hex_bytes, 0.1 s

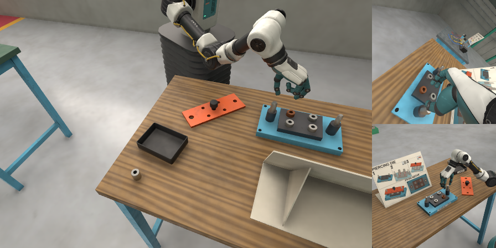R 304 498 572, 3 100 0, 95 -3 -32, 41, tips 15 19 124, 24 75 125, 6 75 125, -10 40 66, -21 39 60. Base. Camera 637, -5 74 67, 100 7 0

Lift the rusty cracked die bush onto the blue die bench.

8008628AA805803817915800800800800800800800800800800800800800800800800800800
